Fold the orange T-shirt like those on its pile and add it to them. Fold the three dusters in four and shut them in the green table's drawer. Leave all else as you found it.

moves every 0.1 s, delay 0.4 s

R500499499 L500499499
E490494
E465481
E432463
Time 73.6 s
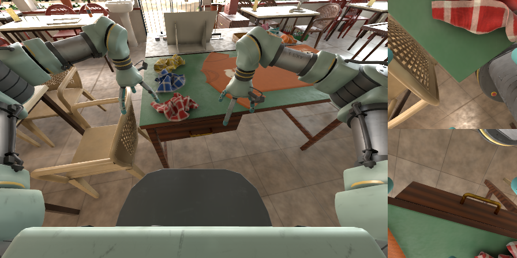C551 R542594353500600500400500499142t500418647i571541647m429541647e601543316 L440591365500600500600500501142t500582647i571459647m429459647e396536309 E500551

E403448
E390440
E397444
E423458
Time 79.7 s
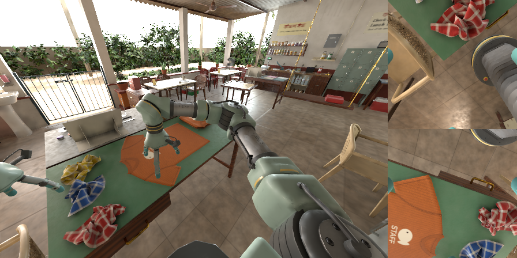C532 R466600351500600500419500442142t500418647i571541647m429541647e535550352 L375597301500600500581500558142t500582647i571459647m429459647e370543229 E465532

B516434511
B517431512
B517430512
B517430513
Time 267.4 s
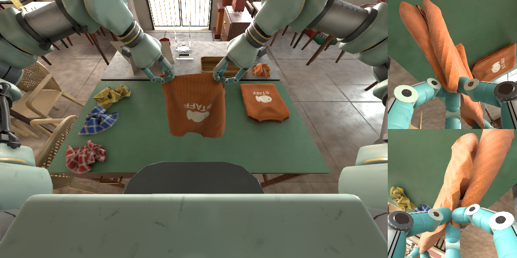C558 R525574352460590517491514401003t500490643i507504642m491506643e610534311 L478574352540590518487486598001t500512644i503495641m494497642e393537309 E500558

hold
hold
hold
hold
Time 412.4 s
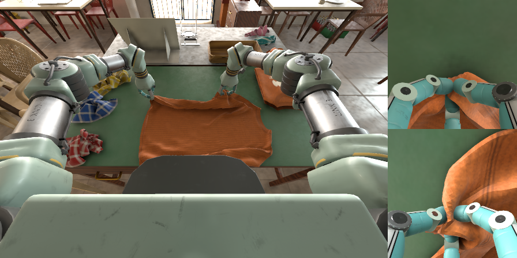C558 R546631396499599513510513401004t500489643i509503643m491504643e576553327 L438632388498600505541496591001t500509642i507497642m493496642e413555321 E500558

R501471481 L500486488
R502473479 L499487487
R501477480 L499489489
R501482483 L500491491
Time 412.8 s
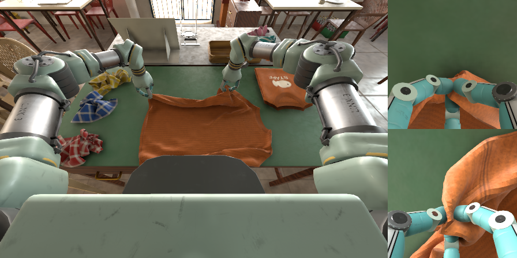C558 R546622394499599513509513401004t500489643i509503643m491504643e580547326 L438628385498600505541496591001t500509642i507497642m493496642e409552319 E500558

R501488489 L500495494
hold
hold
R500498498
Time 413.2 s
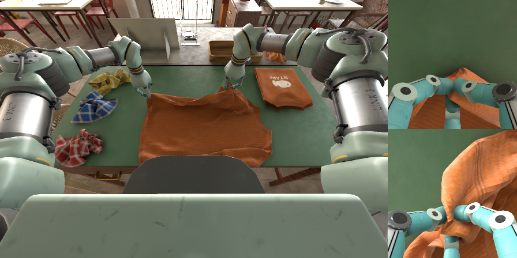C558 R547614388499599513509513401004t500489643i509503643m491504643e587540324 L437624382498600505541496591001t500509642i507497642m493496642e406550318 E500558

hold
hold
hold
hold
hold
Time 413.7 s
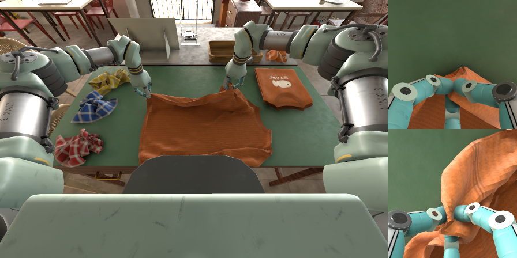C558 R547612386499599513509513401004t500489643i509503643m491504643e589538323 L437624381498600505541496591001t500509642i507497642m493496642e405549317 E500558

hold
R502499493 L500498494
R503499487 L500499489
R506500479 L499499482
R507502473 L498500478
R508504470 L497501475
R507506469 L498502475
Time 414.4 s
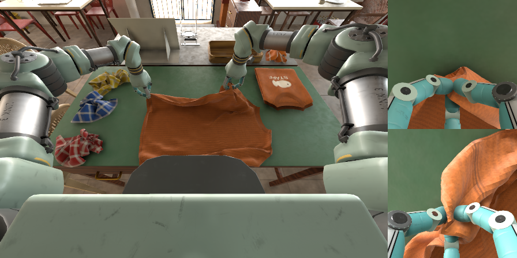C558 R547612386499599512509512401004t500489643i509503643m491504643e589538323 L437624381498600505541496591001t500509642i507497642m493496642e404549317 E500558

R507508470 L498503476
R506509471 L498503478
R506510472503500500500 L498504479504500500500
R505512473507500500500 L498505480508500500500
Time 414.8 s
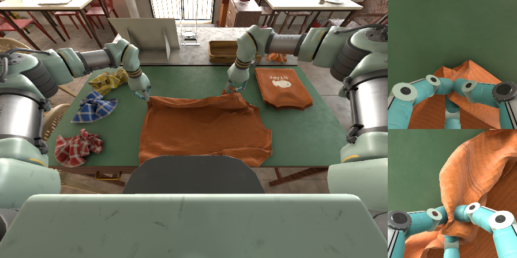C558 R549613378499599513509513401004t500489643i509503643m491504643e596537320 L437624375498600505541496591001t500509642i507497642m493496642e399548314 E500558

R505514473510500500500 L499507480512500499500
R504517473512500500500 L499509480514500499500
R503519474513500500500e517512489 L499511481514500499500
R503522476513500500500e515513490 L499512483515500499500
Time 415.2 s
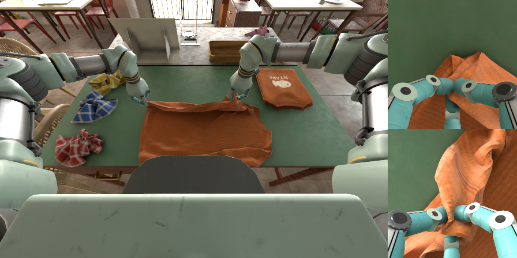C558 R551616369499599513509513401004t500489643i509503643m491504643e603538316 L436625368498600506541495591001t500509642i507497642m493496642e394549311 E500558

R502524477513500500500 L499514484515501499500
R502526478513500500500 L500515485514501499500
R501523482511500500500 L500513487512501499500
R500518486509500500500 L500510490510500499500
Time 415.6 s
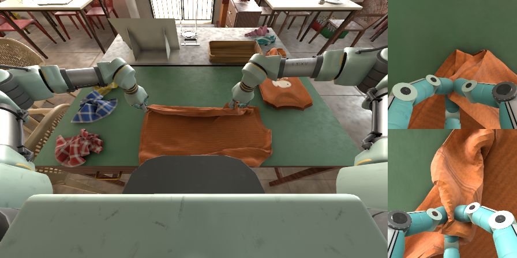C558 R553622362500597526509526404004t500489643i509503643m491504643e610541312 L436628362498598520541482589001t500509642i507497642m493496642e386552304 E500558

R500511491506500500500
L500502497
hold
L501499499501500500500
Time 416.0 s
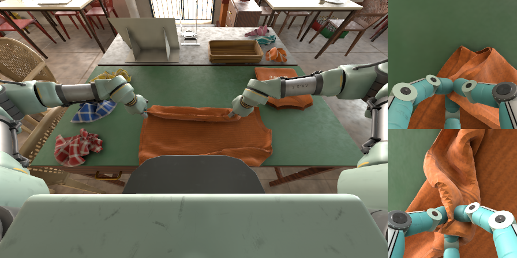C558 R553629355500592539509539408004t500489643i509503643m491504643e614546310 L436633358499593535542468585001t500509642i507497642m493496642e381556299 E500558

hold
hold
hold
hold
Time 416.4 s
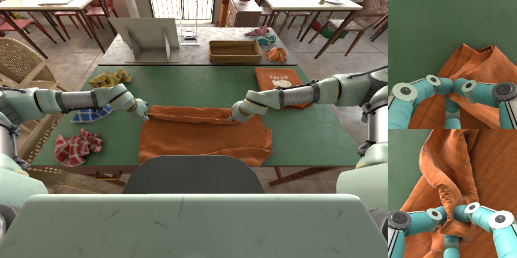C558 R553632354500590544509544411004t500489643i509503643m491504643e614549309 L435634357500592540541463583001t500509642i507497642m493496642e380558297 E500558

hold
R500499500 L500499500
R500499501
L500499500
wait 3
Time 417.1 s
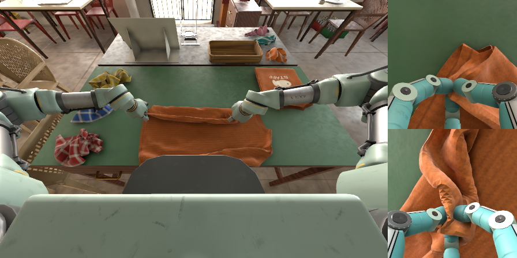C558 R553632354500590544509544411004t500489643i509503643m491504643e614549309 L436634357500591541541463583001t500509642i507497642m493496642e380558297 E500558

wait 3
R500495503 L500498500
R499490509 L500497501
R497484517 L501496503
R496480523 L501495504
R495480528 L501494504
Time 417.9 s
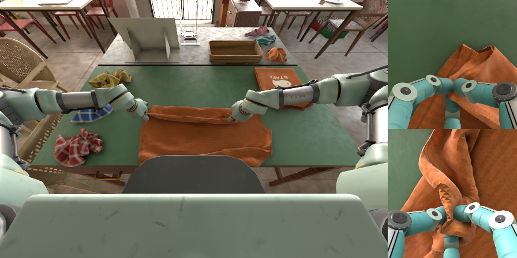C558 R553632354500590544509544411004t500489643i509503643m491504643e614549309 L436635357500591541541463583001t500509642i507497642m493496642e380558297 E500558

R495483530e487488510 L501494504
R495488531498500500500 L501495504
R495492532496500500500 L502495505
R495497533492500500500 L501495505
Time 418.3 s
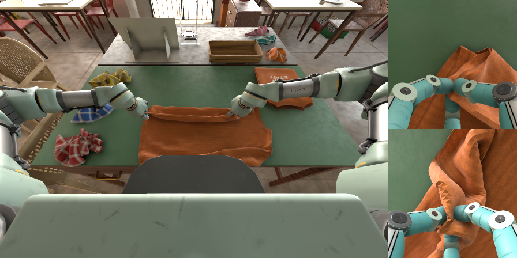C558 R552628360500590544509544411004t500489643i509503643m491504643e613547310 L436634359500591541541463583001t500509642i507497642m493496642e380558297 E500558

R495500534490500500500 L501494506
R495501535488500500500 L501494507
R495503536487500500500 L502495506
R495504535487500500500 L502495506
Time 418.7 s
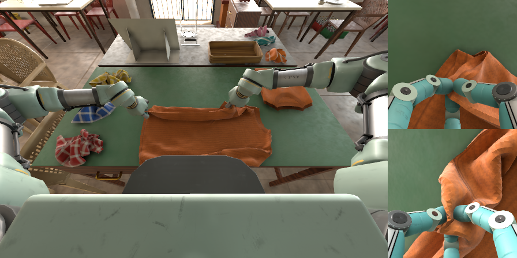C558 R551626370500591541509541409004t500489643i509503643m491504643e608545314 L436634360500591541541463583001t500509642i507497642m493496642e381558298 E500558

R495506534487500501500 L501496504
R495508531490500501500 L501496503
R495511529
R496516527497500500500 L501498501
